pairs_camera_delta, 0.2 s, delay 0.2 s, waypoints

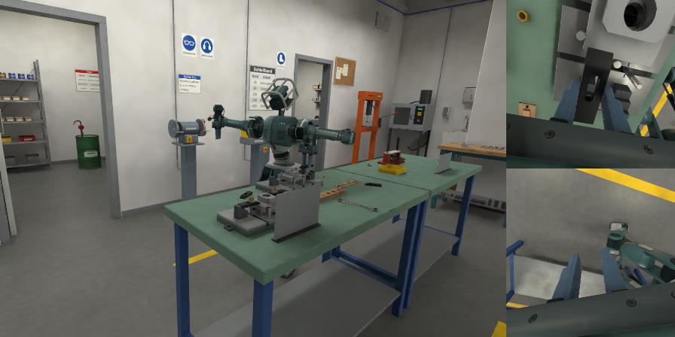R -260 -231 2171, -3 97 23, 34 -21 92, 26. L 323 -21 1756, -4 97 23, -65 -20 73, 29. Base. Camera 502, 3 -97 -23

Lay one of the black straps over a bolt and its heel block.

R: position x=-1 y=-1 z=+0 rotation rx=+0.2 ry=+0.5 rz=+0.0 | L: position x=+0 y=+8 z=+2 grip=-29 | base forward=+0 left=+0 turn_left=+0.0
